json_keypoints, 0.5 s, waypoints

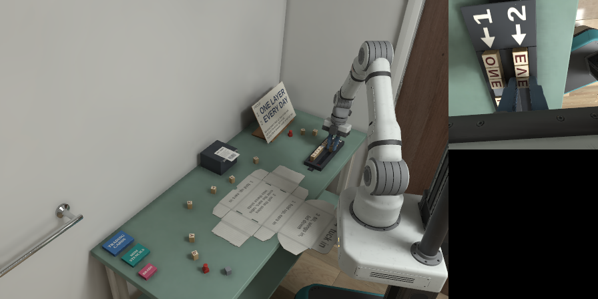R 183 -485 37, 7 14 -99, -91 42 0, 17. Base. Camera 365 1089 1123, 15 -79 -59, -98 -19 1
{"arm": {"points": [174.6, -502.7, 155.6, 199.2, -493.1, 37.1, 165.9, -477.6, 37.1]}, "base": [0.0, 0.0, 0.000]}

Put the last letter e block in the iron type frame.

{"arm": {"points": [174.3, -502.3, 154.1, 205.4, -496.1, 35.6, 159.4, -474.6, 35.5]}}
